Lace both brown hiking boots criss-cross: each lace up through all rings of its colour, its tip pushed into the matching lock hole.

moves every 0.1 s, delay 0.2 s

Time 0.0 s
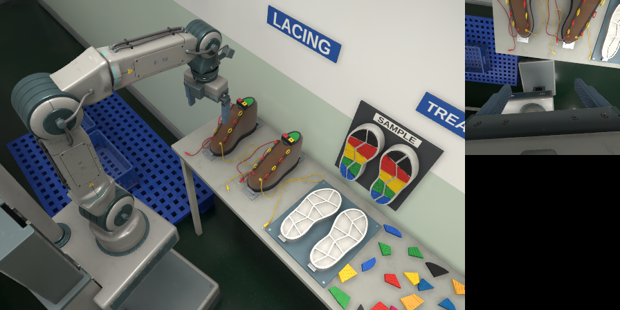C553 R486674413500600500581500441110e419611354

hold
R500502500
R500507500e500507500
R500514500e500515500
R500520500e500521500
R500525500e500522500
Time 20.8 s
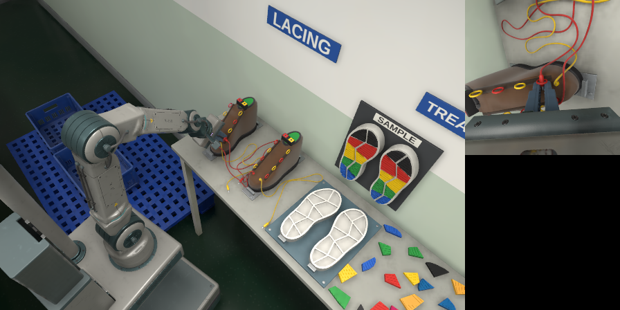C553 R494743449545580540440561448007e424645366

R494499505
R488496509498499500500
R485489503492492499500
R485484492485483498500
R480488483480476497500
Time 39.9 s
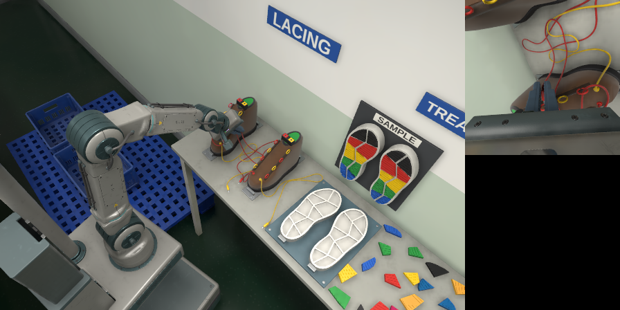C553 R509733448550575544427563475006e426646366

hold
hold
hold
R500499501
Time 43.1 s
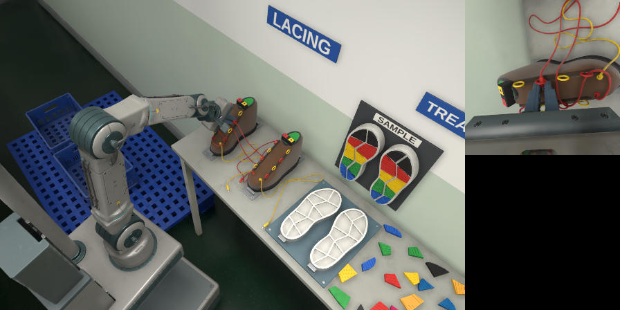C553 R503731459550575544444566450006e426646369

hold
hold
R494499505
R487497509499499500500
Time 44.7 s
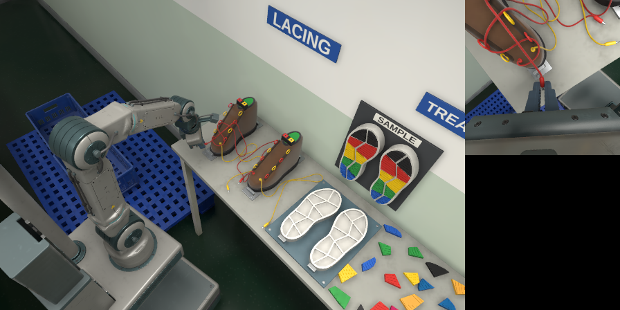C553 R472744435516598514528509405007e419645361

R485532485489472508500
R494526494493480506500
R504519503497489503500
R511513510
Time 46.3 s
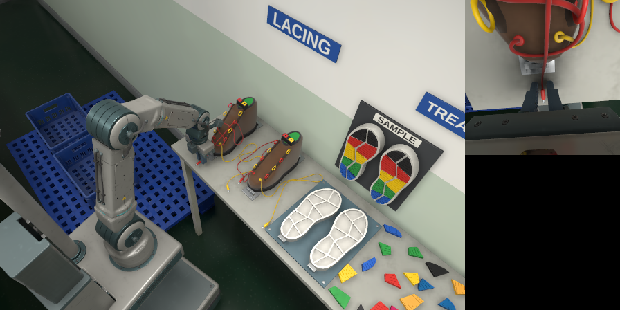C553 R473762436500600500566499425015e433649378

hold
hold
hold
hold
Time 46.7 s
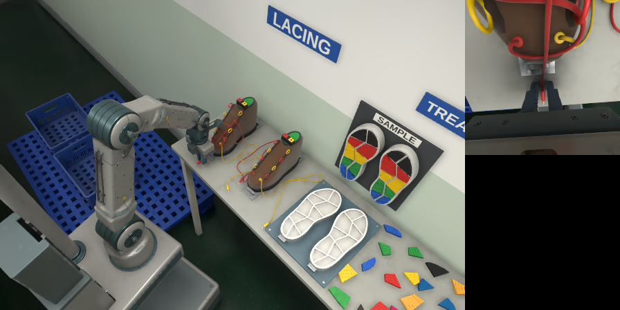C553 R473763436501600500566499425015e433649378

R499500499
hold
R499500499
R499500500500500501485
hold
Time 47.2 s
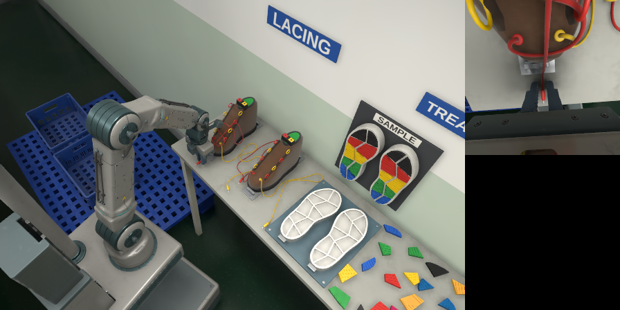C553 R473763436501600500566499425015e433649378

R501500500500500500500
hold
R500500500
hold
hold
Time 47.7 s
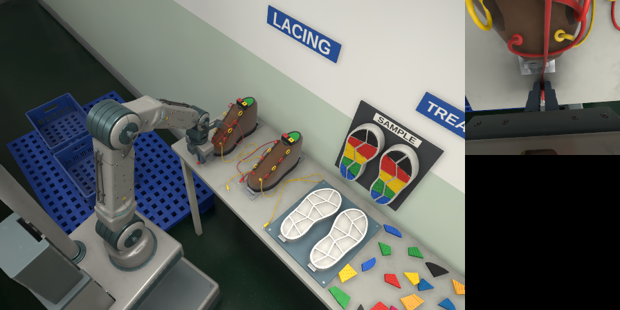C553 R473763436500600500566500425007e433649378

R496490507502497498500
R492478516503494495500
R487465525505490492500
R484457532506487490500
R482451535507486489500
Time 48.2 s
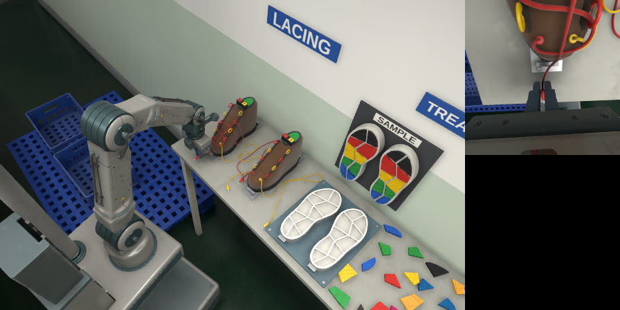C553 R470754442507600504573498431007e428647375

R482451536508485489500
R484451537508485489500
R487451538508485489500
R495453540508486489500
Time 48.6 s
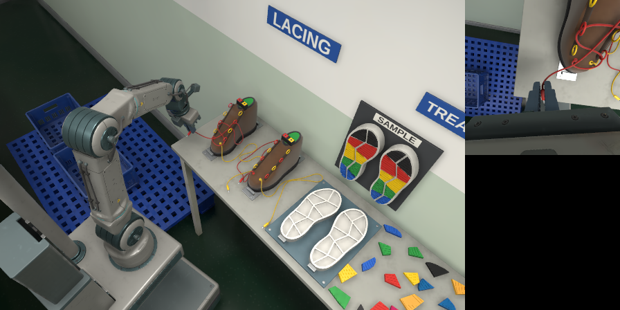C553 R462733458521596518585492448007e422646369

R505454541508486488500
R517458542507487487500
R526463542507487486500
R534467541507488486500
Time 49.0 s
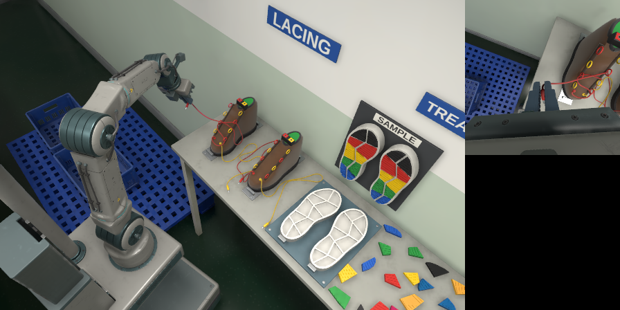C553 R464714475532589533592480465007e422646371

R537472537506488486500
R531483528502488487500
R524496518498487488500
R515508507493481486500
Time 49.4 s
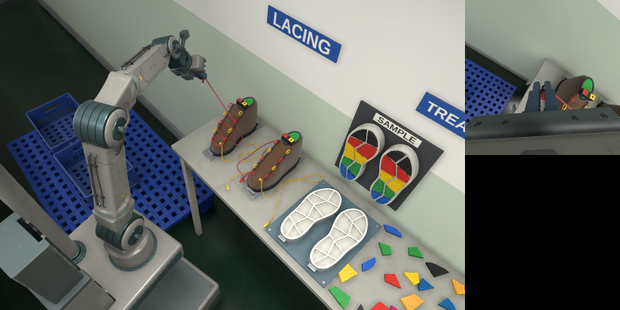C553 R478702490541579545591464480007e427648379

R508517499488475483500
R503519495485473482500
R502519494484474482500
R502520493484474482500
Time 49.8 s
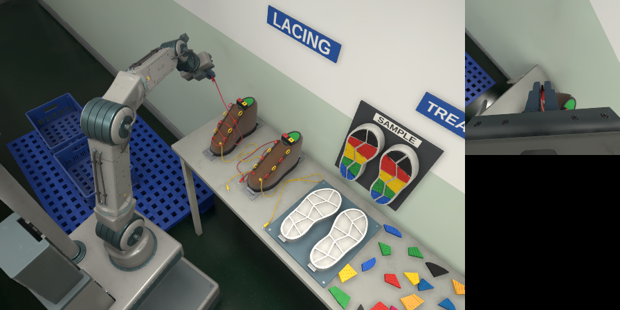C553 R483708491544577547581444517007e429649380

R503520492484474482500
R505518492484474481500
R507518491484476482500
R511519486489485488500
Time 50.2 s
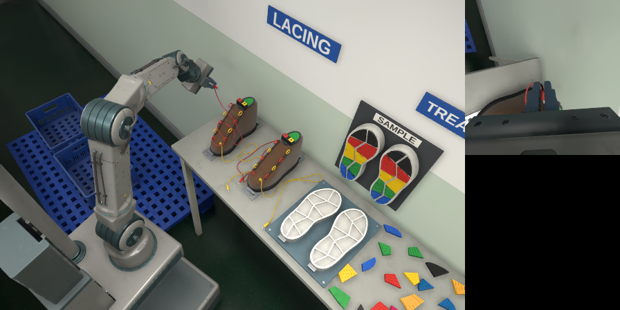C553 R484716488546576546549435558007e429648380

R514520482495495494500
R516518480
R515514482500502499500
R510508489
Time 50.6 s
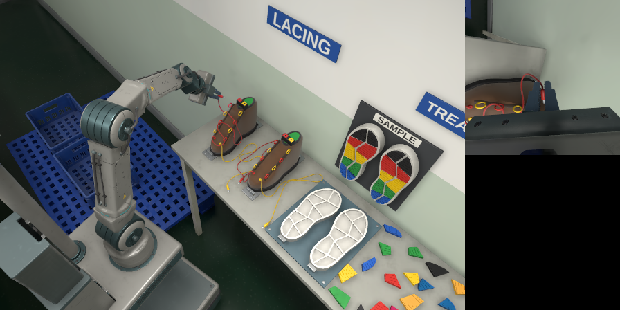C553 R489724481549575544533437570007e429648378

R504503496
hold
hold
hold
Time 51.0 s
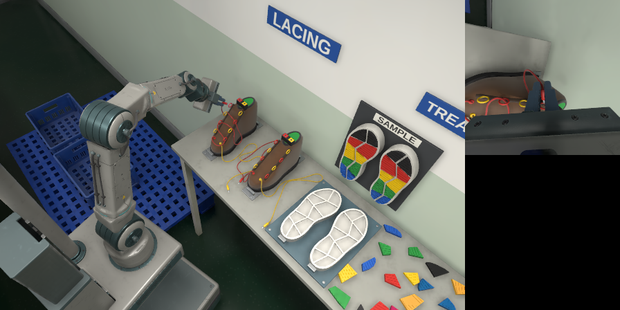C553 R492726478550575544534437570007e429648377

hold
hold
R500500499501501501500
R502500499
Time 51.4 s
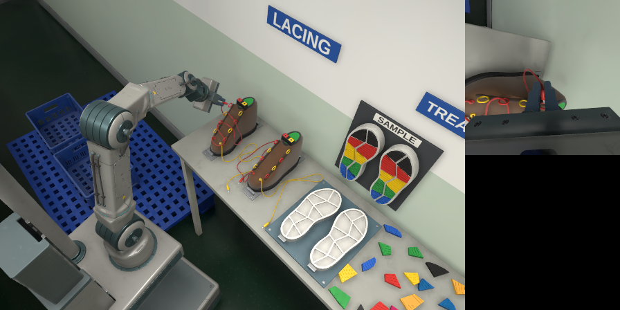C553 R492726478550575544534437570007e429648377

R503500498501501501500
R504499497
R505499496
R505499496
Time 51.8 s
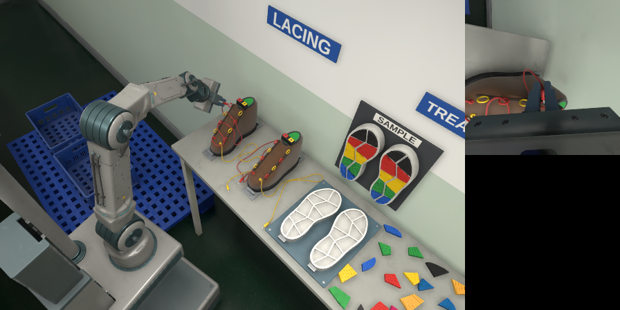C553 R493726477550575544536436568007e429648377

R505499497
R505498497
R505499497
R504499497
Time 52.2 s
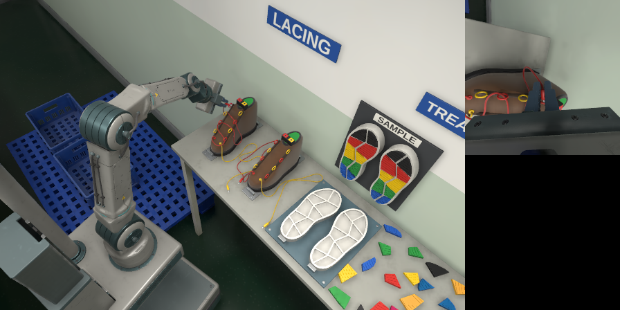C553 R495726476550575544536436568007e430648376

R504500496
R504500497
R503500498
hold
